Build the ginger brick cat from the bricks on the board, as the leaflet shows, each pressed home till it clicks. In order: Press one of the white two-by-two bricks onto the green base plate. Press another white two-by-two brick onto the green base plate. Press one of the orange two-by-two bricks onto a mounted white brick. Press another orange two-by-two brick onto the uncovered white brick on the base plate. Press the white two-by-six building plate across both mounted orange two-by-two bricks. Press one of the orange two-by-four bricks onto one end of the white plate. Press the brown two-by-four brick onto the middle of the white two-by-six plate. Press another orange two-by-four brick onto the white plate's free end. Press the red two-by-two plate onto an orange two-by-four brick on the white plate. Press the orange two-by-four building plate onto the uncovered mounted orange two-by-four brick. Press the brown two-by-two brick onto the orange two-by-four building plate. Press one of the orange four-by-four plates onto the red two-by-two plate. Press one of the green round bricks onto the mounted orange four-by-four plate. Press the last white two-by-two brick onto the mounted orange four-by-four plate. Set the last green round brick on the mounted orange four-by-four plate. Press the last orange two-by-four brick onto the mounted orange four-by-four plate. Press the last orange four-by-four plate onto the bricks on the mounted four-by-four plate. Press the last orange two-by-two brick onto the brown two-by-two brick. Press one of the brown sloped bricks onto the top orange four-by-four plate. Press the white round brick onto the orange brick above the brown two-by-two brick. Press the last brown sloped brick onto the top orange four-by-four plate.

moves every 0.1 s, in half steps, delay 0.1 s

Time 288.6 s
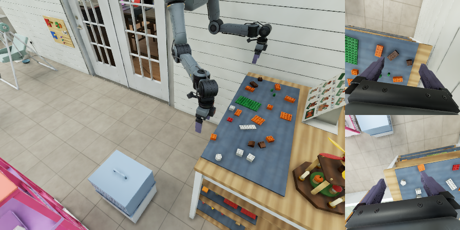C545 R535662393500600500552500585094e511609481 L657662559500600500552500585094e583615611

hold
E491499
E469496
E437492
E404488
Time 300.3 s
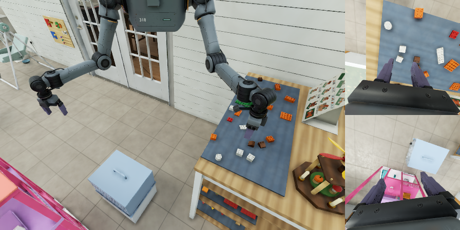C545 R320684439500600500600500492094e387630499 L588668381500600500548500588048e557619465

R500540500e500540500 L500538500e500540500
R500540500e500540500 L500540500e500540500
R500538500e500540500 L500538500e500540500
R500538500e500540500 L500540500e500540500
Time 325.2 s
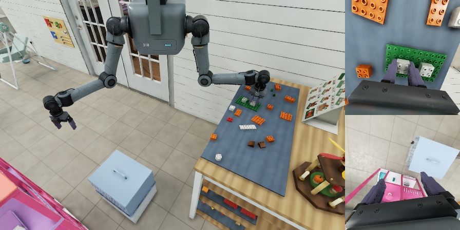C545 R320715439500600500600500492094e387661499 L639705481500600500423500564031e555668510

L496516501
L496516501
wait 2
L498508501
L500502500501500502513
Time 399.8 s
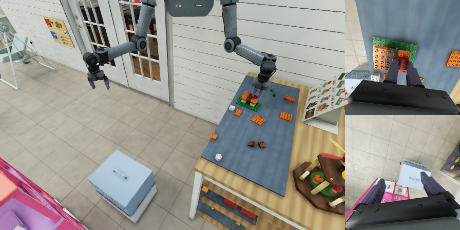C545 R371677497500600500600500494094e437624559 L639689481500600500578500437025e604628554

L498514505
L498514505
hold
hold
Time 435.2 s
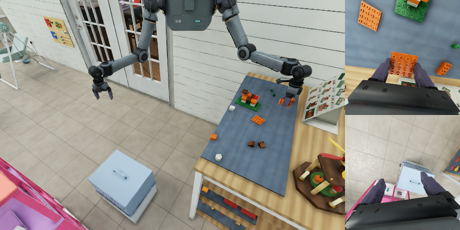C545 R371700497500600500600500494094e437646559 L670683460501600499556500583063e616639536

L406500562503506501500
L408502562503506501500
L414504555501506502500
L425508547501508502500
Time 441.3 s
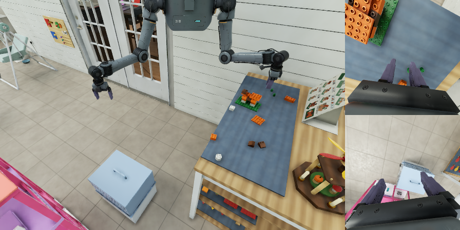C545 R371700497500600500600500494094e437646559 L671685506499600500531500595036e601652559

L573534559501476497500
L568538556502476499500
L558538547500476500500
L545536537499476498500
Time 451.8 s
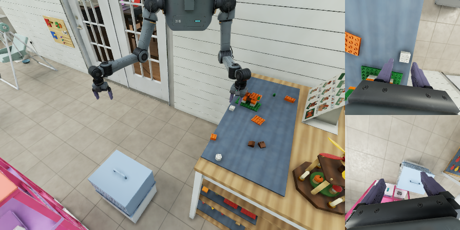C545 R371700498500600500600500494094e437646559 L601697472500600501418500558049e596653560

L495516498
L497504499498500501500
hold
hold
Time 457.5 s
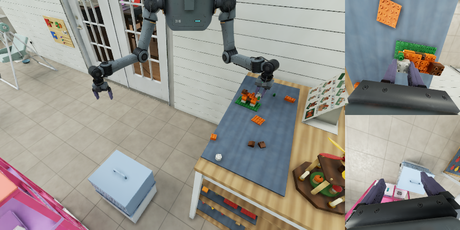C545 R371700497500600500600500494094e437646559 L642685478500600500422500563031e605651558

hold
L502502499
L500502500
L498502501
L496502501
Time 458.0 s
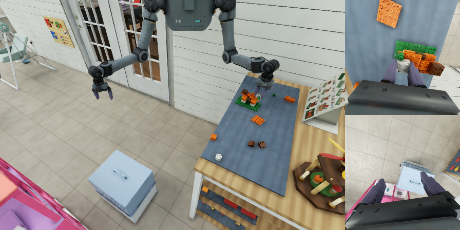C545 R371700498500600500600500494094e437646559 L642685478500600500422500563031e605651558

L496502500
L497502497
L499502496
hold
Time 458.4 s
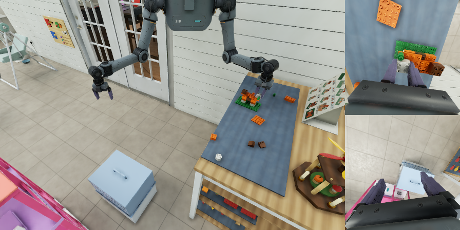C545 R371700498500600500600500494094e437646559 L642685478500600500422500563031e606651557

L500502500
hold
L498504501
L498508501
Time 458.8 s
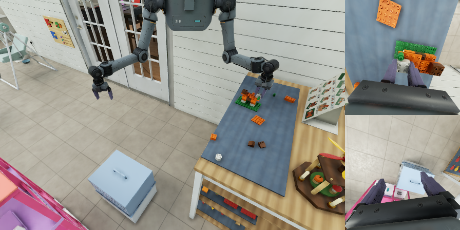C545 R371700497500600500600500494094e437646559 L642686478500600500422500563031e605651558

L498512501
L498514501
L497516503
L497516503
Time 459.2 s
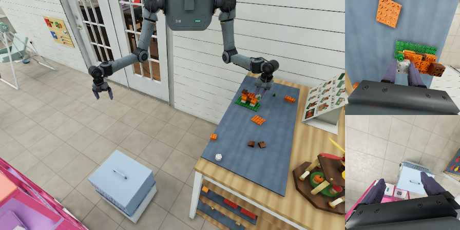C545 R371700497500600500600500494094e437646559 L642686478500600500422500563031e605651558

hold
hold
L499508503
L498502501500500500513
L500500500
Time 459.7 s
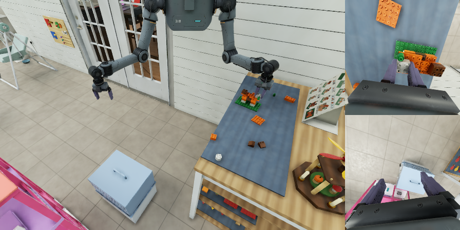C545 R371700497500600500600500494094e437646559 L642686478500600500422500563031e605651558

hold
hold
L500496500
L500480500
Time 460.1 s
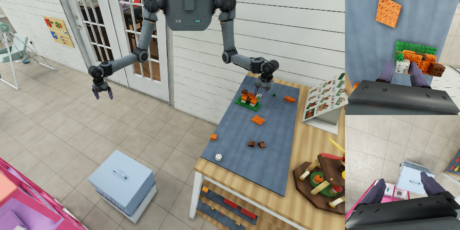C545 R371700497500600500600500494094e437646559 L642686478500600500422500563044e605651558

L503464501
L516458509500498500500
L534462522500496500500
L557476539500496500500e512500509
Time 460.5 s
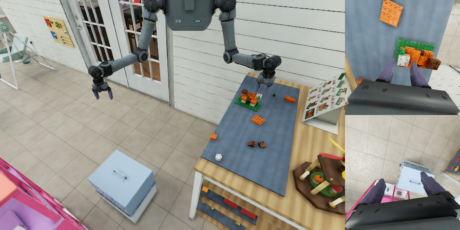C545 R371700497500600500600500494094e437646559 L645678480500600500421500561044e608650558

L576494549500496500489
L582512555500494500500
L585524556500494500500
L584536554502494499500
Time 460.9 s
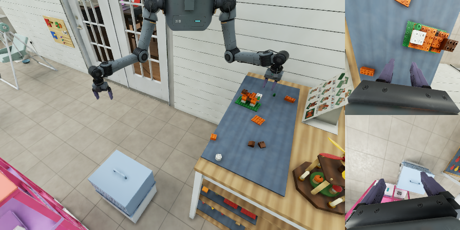C545 R371700497500600500600500494094e437646559 L661679490500600500419500559044e610651560

L581542553502494499500
L579548552499496498500
L576552549499496498500
L564552540500494500500
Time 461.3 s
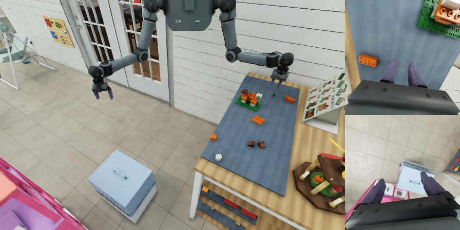C545 R371700498500600500600500494094e437646559 L680690504500600500417500555033e613650562

L552546532500494500500
L534536522501496497500
L517524513501498497500
L508514505
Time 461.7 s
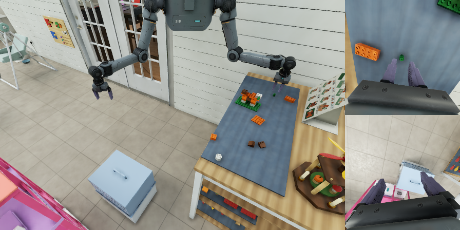C545 R371700498500600500600500494094e437646559 L688698509500600500415500552033e615649561

L504506500
L502502499
hold
hold
L500512500
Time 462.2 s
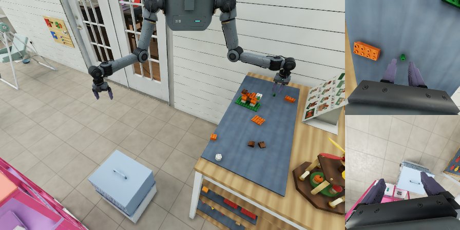C545 R371700497500600500600500494094e437646559 L689699509500600500415500552033e615649561

L502524499
L502532499
L501532497
L500524500
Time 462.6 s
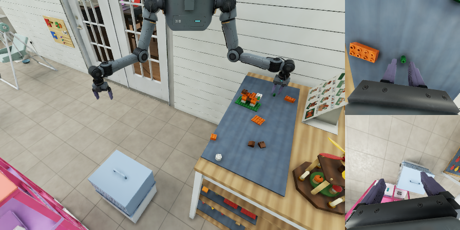C545 R371700497500600500600500494094e437646559 L689704509500600500415500552033e615649560

L500514500
L500506500
hold
L500500500500498500467
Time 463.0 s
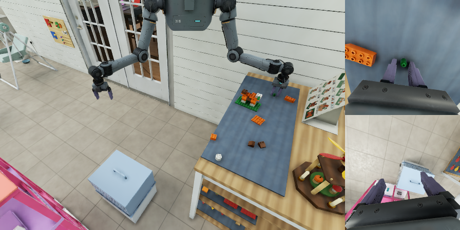C545 R371700497500600500600500494094e437646559 L689707509500600500415500552033e615649559

hold
hold
hold
hold
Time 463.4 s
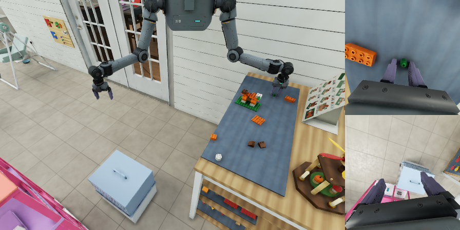C545 R371700497500600500600500494094e437646559 L689707509500600500414500551025e615649559

hold
L500498500
L496484500500502500500
L490466495500504500500
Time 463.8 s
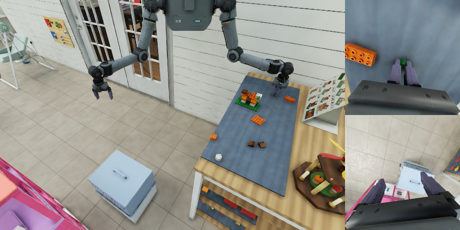C545 R371700497500600500600500494094e437646559 L689707509500600500414500552015e615649560

L476450486500504500500
L461440474500506500500
L444440463
L432442459501504502500
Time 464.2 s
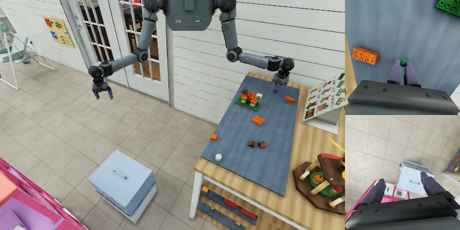C545 R371700497500600500600500494094e437646559 L684697506501600500416501555015e614650561

L426448455501506502500
L423452452500506500500e483504495
L420458451500506500500
L423464452499506503500
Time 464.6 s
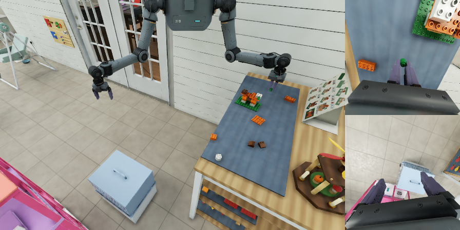C545 R371700497500600500600500494094e437646559 L666684494501600500419501558015e610651562

L431472457499504503500
L441478462500504500500
L456490474500504500500
L472498482
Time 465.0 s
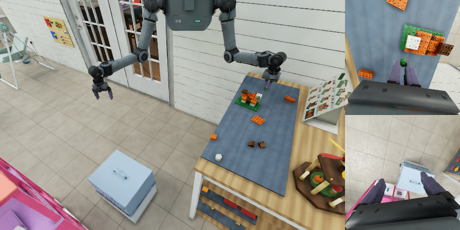C545 R371700497500600500600500494094e437646559 L651678485501600500421500561015e609651560

L486502490
L497500497
hold
L501500502500502500500
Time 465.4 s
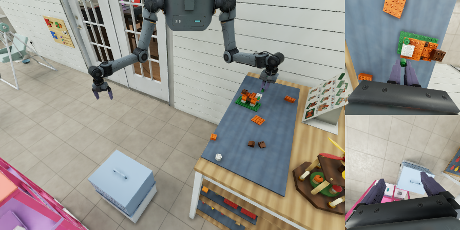C545 R371700497500600500600500494094e437646559 L649678484500600500421500562015e608651559

hold
hold
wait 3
L502500499
hold
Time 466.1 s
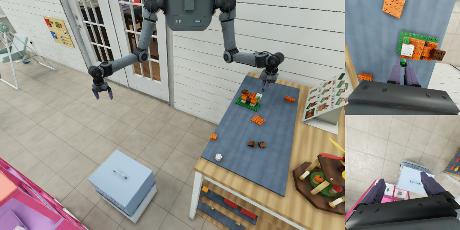C545 R371700497500600500600500494094e437646559 L649678484500600500422500562015e608651559

hold
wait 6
L497506499
L497514499
L498522501
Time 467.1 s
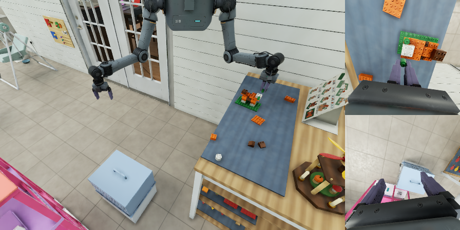C545 R371700497500600500600500494094e437646559 L649679484500600500422500562015e608651559

L500526500
L500524500
L499518498
L497512499
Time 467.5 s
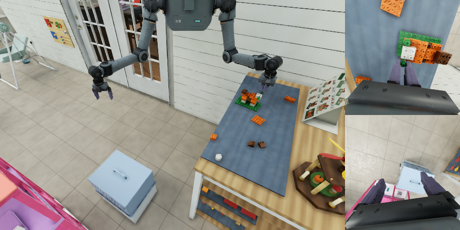C545 R371700497500600500600500494094e437646559 L649684484500600500422500562015e606652560

L499508498
hold
L501500497
L502500499
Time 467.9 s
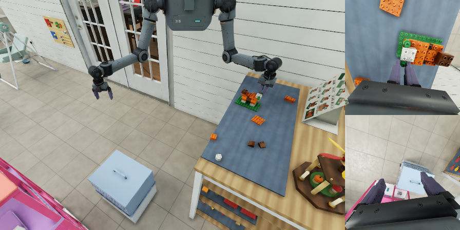C545 R371700498500600500600500494094e437646559 L649685483500600500422500562015e606652560

L501500502
hold
L497502503
L496502501
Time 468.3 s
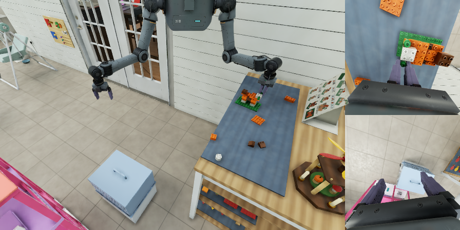C545 R371700497500600500600500494094e437646559 L649685484500600500422501562015e606652560

L497502499
L499502498
L500502496
L499502498
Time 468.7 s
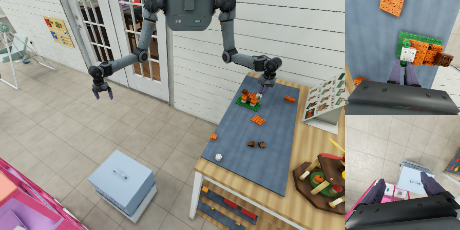C545 R371700497500600500600500494094e437646559 L649686483500600500422500562015e606652560

L501500502
L499502503
L501504502
L498504501
hold
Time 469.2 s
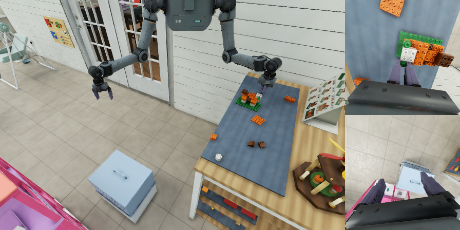C545 R371700497500600500600500494094e437646559 L649686483500600500422500562015e606652560

hold
L499508503
L499510503
hold
L499506503
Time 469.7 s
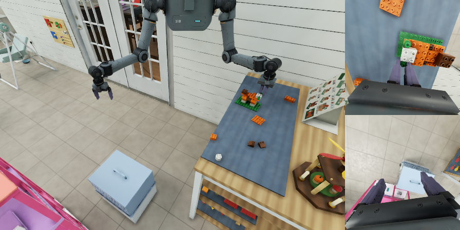C545 R371700497500600500600500494094e437646559 L649686483500600500422501562015e606652560

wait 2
L498502501
L500500500501498502513
hold
L500500500500500500500
hold
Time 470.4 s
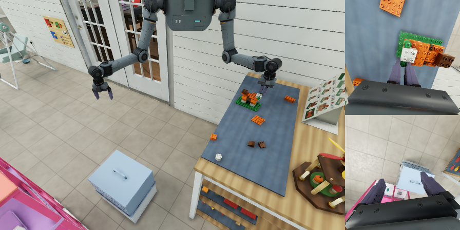C545 R371700497500600500600500494094e437646559 L649686483499600500421500562017e606652560

hold
L502498499
L502496499
L500480500
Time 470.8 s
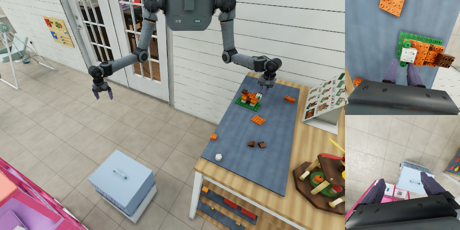C545 R371700497500600500600500494094e437646559 L649686483500600500421500562028e606652560

L503464501
L518458502
L536462506500502500500
L561476510
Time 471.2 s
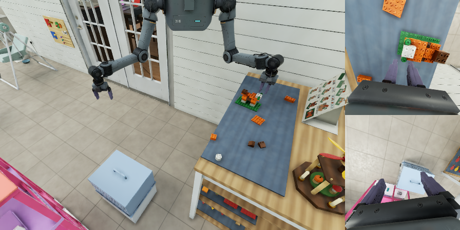C545 R371700497500600500600500494094e437646559 L650680484500600500421500562028e608651559

L581490513500504500540
L593502515500504500540
L595514516502504499540
L595524516502502499540
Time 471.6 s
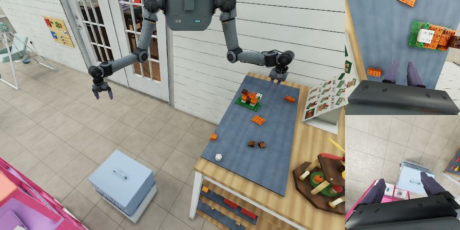C545 R371700497500600500600500494094e437646559 L667677486500600500423500564028e614648555

L593530515500502500540
L590536514499504498533
L590540514499504498500
L587544515
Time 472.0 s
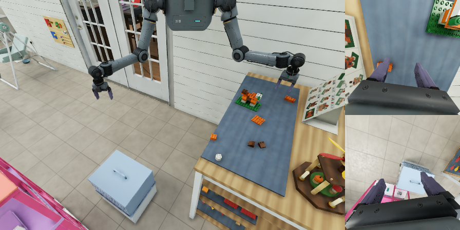C545 R371700497500600500600500494094e437646559 L690685490499600500425499566068e624641549

L581546513499502498500
L568544511499504498500
L554540508
L538534505499502498500
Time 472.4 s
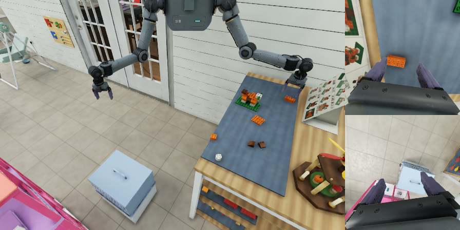C545 R371700497500600500600500494094e437646559 L706694493499600500426499568080e634634544

L523526504
L510514503
hold
hold
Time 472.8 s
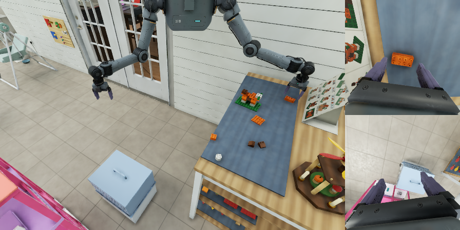C545 R371700497500600500600500494094e437646559 L710699493500600500427500568080e636632543

hold
hold
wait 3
L499512498
L499524498500502500500
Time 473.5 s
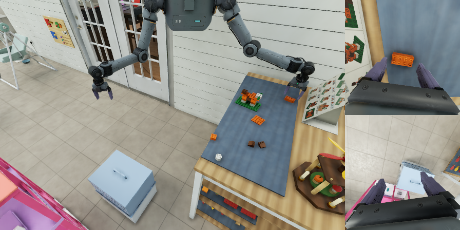C545 R371700497500600500600500494094e437646559 L710700493500600500427500568080e636631543

L499530498
L500532500
L500526500
L502514499
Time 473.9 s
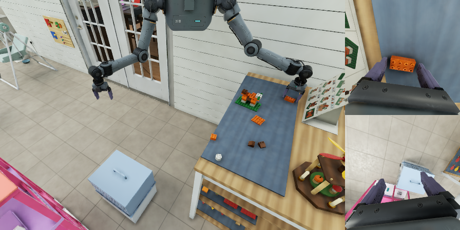C545 R371700497500600500600500494094e437646559 L710706493500600500427500569080e637630542

L502506499
hold
hold
L498500501500500500460
L500500500500500500460
